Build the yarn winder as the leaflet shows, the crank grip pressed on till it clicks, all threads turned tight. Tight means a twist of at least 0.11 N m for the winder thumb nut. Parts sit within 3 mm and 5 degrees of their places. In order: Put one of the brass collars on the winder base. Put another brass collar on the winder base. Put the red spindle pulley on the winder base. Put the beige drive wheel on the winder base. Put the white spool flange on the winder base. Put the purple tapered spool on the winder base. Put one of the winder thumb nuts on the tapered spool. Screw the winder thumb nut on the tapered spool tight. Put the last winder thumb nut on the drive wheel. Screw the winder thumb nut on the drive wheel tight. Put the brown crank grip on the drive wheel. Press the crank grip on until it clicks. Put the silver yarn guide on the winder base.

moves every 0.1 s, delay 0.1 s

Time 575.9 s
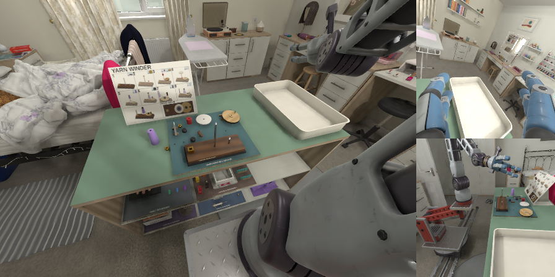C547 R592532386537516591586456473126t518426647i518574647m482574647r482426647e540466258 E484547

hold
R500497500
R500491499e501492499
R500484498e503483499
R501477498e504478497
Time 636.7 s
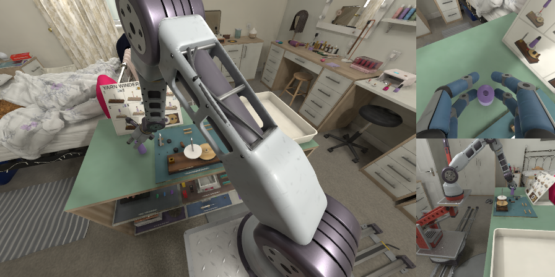C547 R407634371434573517525500597020t518482647i518518646m482523648r482477648e483508323 E484547

R538460492m500491498r500509498
R539460492m500491497r500509497
R538460492m500490497r500510497
R539460492m500489496r500511497
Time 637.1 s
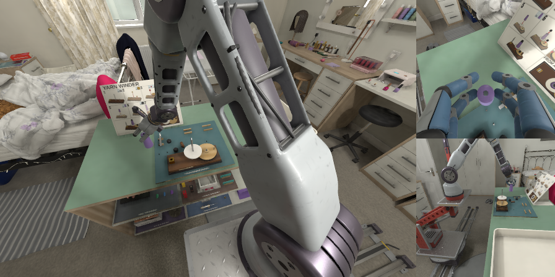C547 R425614368434573517525500597021t518481647i518519647m482522648r482478648e501489313 E484547

R539461492r500511497
R540462492500499500500m500488496r500512496
R542464491
R544467491m500487496r500513496
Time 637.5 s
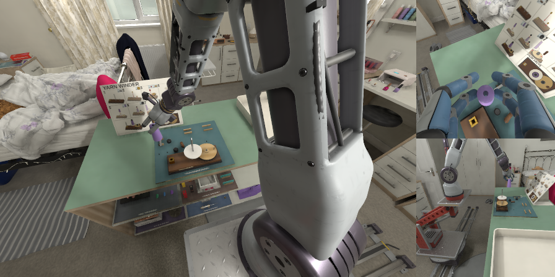C547 R442598364434573517524499597021t518481647i518519647m482522647r482478648e517477301 E484547

R547472491r500514496
R550479490m500486495r500514495
R551490490r500515495
R549501491m500485495
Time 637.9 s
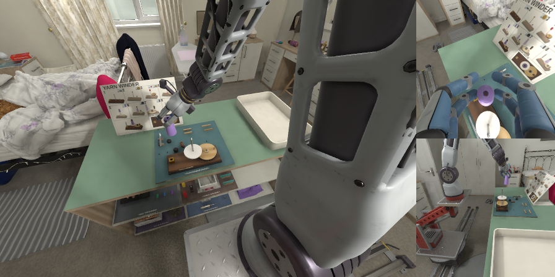C547 R460587360433573517524499597021t518481647i518519647m482522647r482478647e528471292 E484547

R541508493m500484495r500516495
R531509494
R516506497m500483494r500517494
R505502499
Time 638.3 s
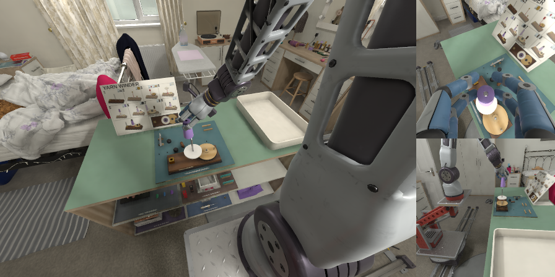C547 R479589357433573517524500597021t518481647i518519647m482522647r482478647e535469289 E484547

Rm500482494r500518494
hold
R500501500500500499500m500481493r500519493
R500504500500500496500
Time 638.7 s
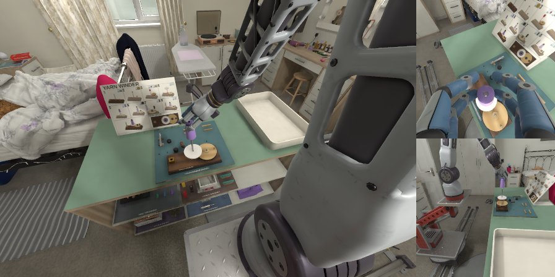C547 R479590357434573517524500597021t518481647i518519647m482522647r482478647e535470289 E484547

R499506500500500493500m500480493r500520493
R499508501
R500509501500500498500m500479492r500521492
R500514500
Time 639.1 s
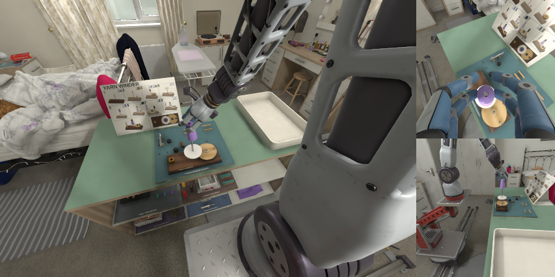C547 R479593357439577517524498597021t518481647i518519647m482522647r482479647e534470289 E484547

R500522499m500478492
R499533500r500521493
R500538500
R500538501m500507503r500493503
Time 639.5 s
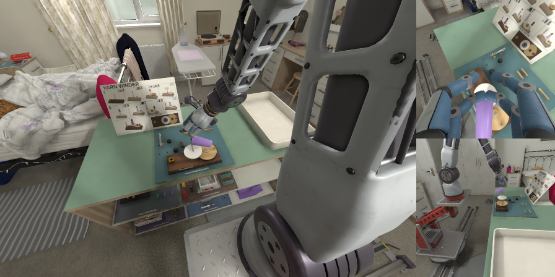C547 R479605357439578516524498597021t518481647i518519647m482506642r482494642e530474301 E484547

R500535500m500511504r500489504
R500527500m500511504r500488504
R500516500m500508503r500491503
R500506500r500496501
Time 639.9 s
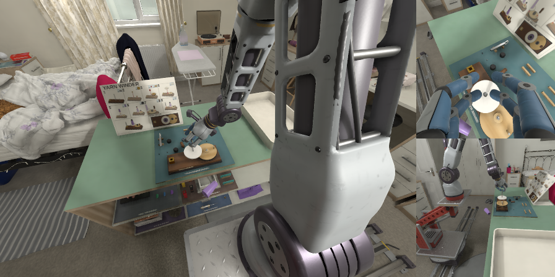C547 R479616357439578517524498597021t518481647i518519647m482516646r482483646e527479311 E484547

R500502500
hold
hold
hold
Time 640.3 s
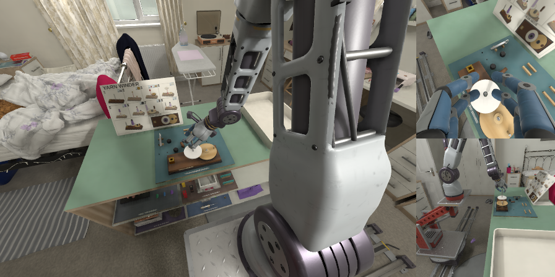C547 R479617357439577517524498597021t518481647i518519647m482519647r482481646e527480313 E484547

hold
hold
hold
hold
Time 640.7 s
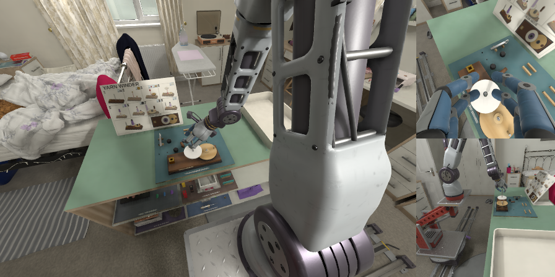C547 R479617357439577517524498597021t518481647i518519647m482519647r482481646e527480313 E484547

hold
hold
hold
hold
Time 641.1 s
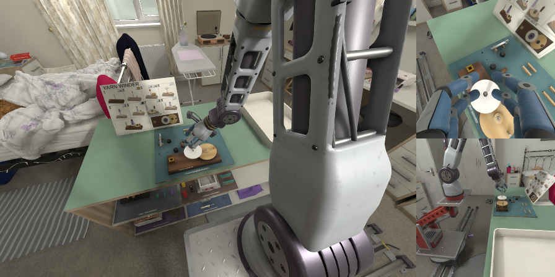C547 R479617357439577517524498597021t518481647i518519647m482519647r482481646e527480313 E484547

hold
E500508
E500531
E499559
E499578
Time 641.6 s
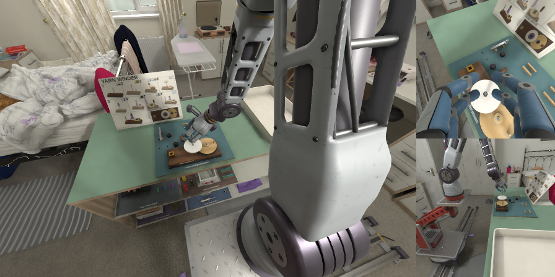C553 R479615358439577517524498597021t518481647i518519647m482519647r482481646e527478314 E484553

E499575
E500551
hold
hold
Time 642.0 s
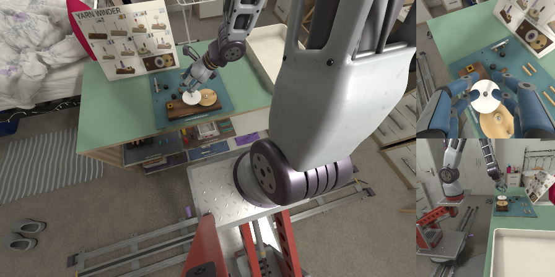C568 R479611362439577517524498597021t518481647i518519647m482519647r482481646e527474318 E484568

hold
hold
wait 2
R500491500t500498500i500502500m500502500r500499500
R500480500500501500500t500495500i500505500m500505500r500495500
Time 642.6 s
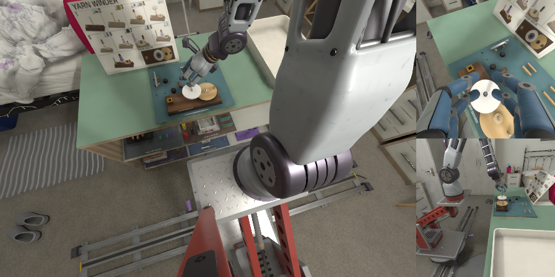C569 R479610363439578516524498597021t518481647i518519647m482519647r482481646e527473317 E484569

R500469499499503500500t500492500i500508500m500508500r500492500
R500463499498505500500t500490500i500511500m500510500r500489500
R501465500499505500500t500489500i500512500m500511500r500489500
R500473500499503500500t500489500i500512500m500512500r500488500
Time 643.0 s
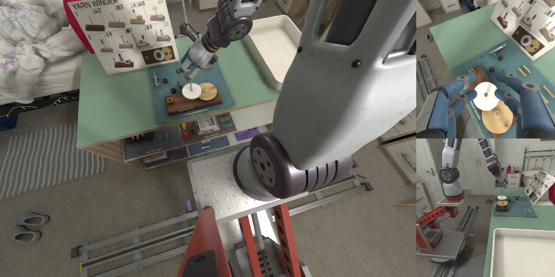C569 R479597363440578519529499596040t518472647i518528647m482528647r482472646e531466302 E484569

R500486500t500491500i500509500m500510500r500491500
hold
R500500500
hold
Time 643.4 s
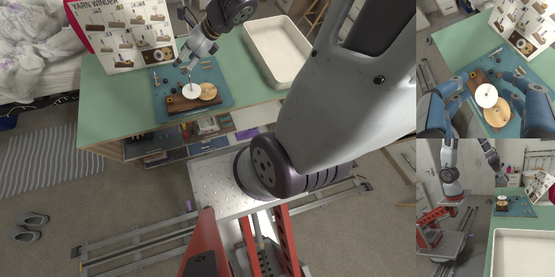C569 R479592363440578519531500595060t518461647i518538647m482538647r482462646e532465299 E484569

hold
hold
B500498500
B500490500
B500477500
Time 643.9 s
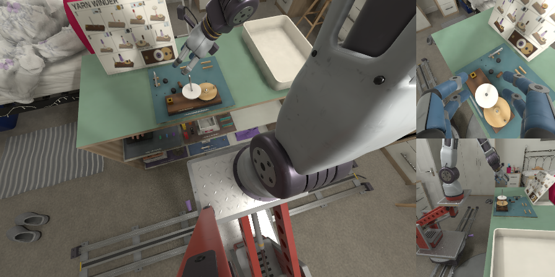C569 R479591362440578519530500595061t518461647i518538647m482539647r482462646e533465299 E484569

B500465500
B500455500
B500446500
B500440500
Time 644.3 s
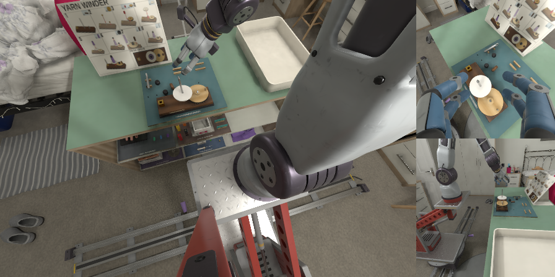C569 R479591362440578519530500595061t518461647i518538647m482539647r482462646e535465299 E484569

B500436500
B500435501
B500435501
B500438500
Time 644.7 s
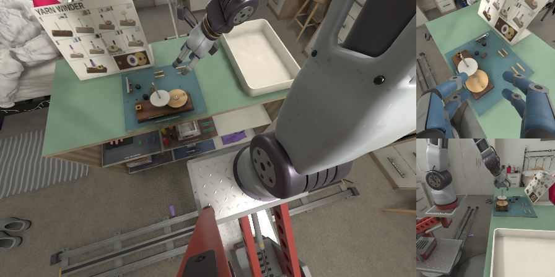C569 R479591362440578519530500595061t518461647i518538647m482539647r482462646e535465300 E484569

B500443500
B500450500
B500459500
B500470500
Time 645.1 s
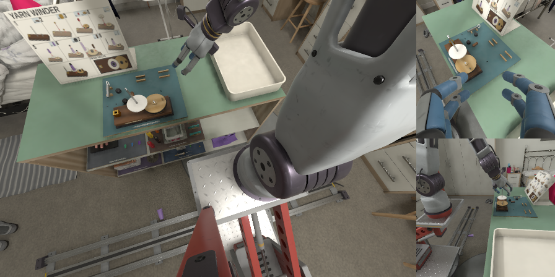C569 R479591362440578519530500595061t518461647i518538647m482539647r482462646e534465299 E484569

B500482500
R499500500500501500500 B500493501
B500500506
B500501516
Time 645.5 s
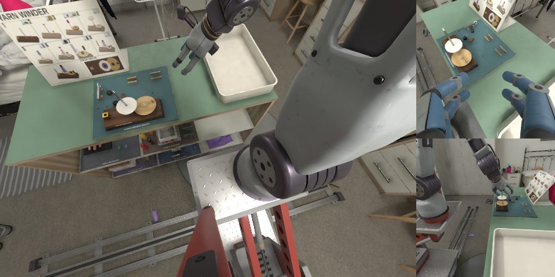C569 R479591362440578519531500595061t518461647i518538647m482539647r482462646e531465298 E484569

B500500527
B500499538
R500500500 B500500547
B500500555
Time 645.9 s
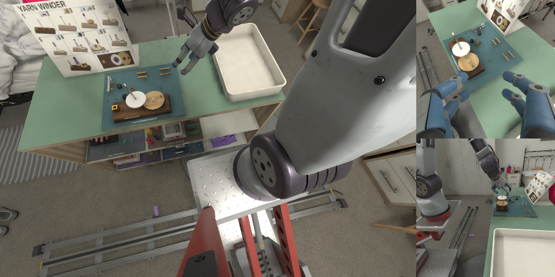C569 R479591362440578520531500595061t518461647i518538647m482539647r482462646e532465298 E484569

B500500563
B500499570
B500500574
B500500577
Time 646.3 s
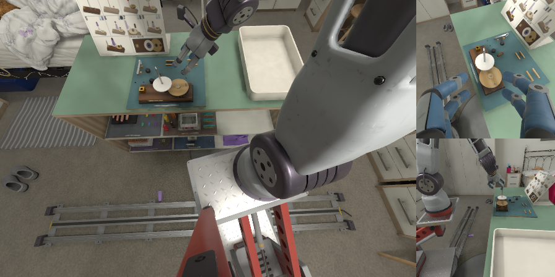C569 R479591362440578520531500595061t518461647i518539647m482539647r482462646e529465298 E484569

B500500579
B500500580
B500500579
B500500576
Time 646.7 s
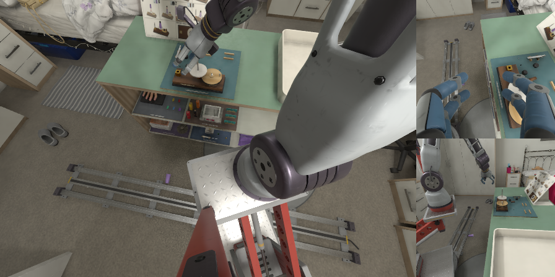C569 R479591362440578520531500595061t518461647i518538647m482539647r482462646e529465297 E484569

B500500572
B500500567
B500500560
B500500551
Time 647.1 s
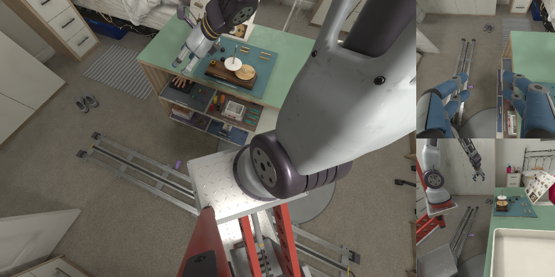C569 R479591362440578520531500595061t518461647i518538647m482539647r482462646e530465298 E484569

B500500542
B500500532
B500500522
B500500511
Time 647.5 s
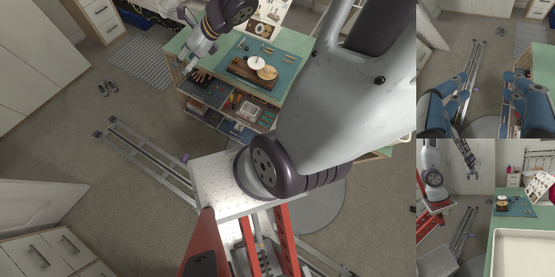C569 R479591362440578520531500595061t518461647i518538647m482539647r482462646e532465298 E484569

hold
hold
hold
hold
